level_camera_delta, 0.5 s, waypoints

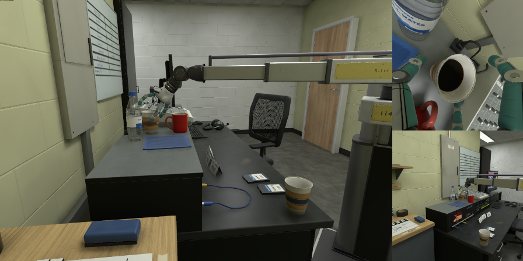R -224 163 1073, -65 75 13, -19 -33 92, 128, tips 0 -72 146, 62 36 147, -62 36 146. Camera 270, 0 23 97, 100 1 0

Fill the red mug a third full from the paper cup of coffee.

R494536499494500470495t500503500i498499500m502499500
